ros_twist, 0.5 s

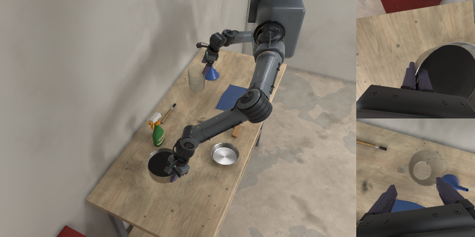R 331 -166 210, 35 -4 -94, 9 -99 7, 94. L 429 614 165, 31 12 -94, 70 -70 14, 9. Base. Camera 255 1355 1361, 12 -68 -73, -99 -12 -5

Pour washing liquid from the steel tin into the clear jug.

right_twist: {linear: {x: 0.000, y: 0.000, z: 0.000}, angular: {x: 0.00, y: 0.00, z: 0.00}}
right_gripper: {position: 0.094}
left_twist: {linear: {x: 0.000, y: 0.000, z: 0.000}, angular: {x: 0.00, y: 0.00, z: 0.00}}
left_gripper: {position: 0.000}
cmd_vel: {linear: {x: -0.177, y: -0.188}, angular: {z: -0.112}}
